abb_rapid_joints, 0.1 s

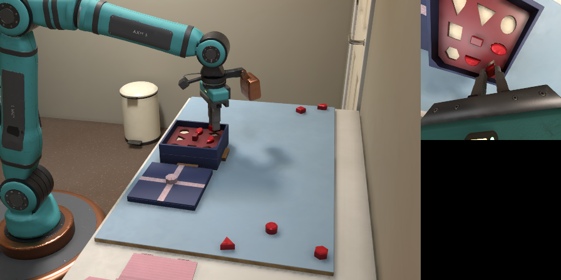R joints -13 4 100 0 75 -29, 681 142 89, 0 0 -100, -66 75 0, 19. Base. Camera 1129 -1039 695, -32 83 -46, 93 36 -1
MoveAbsJ [-12.9,4.4,100.1,0.0,75.2,-28.6], vmax, fine, tool0;
g_MoveTo 18.8;
Set_base [0.0,0.0,0.0];

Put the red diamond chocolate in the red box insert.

MoveAbsJ [-12.9,4.6,101.4,0.0,73.7,-28.6], vmax, fine, tool0;
g_MoveTo 16.7;
Set_base [0.1,-0.2,0.0];
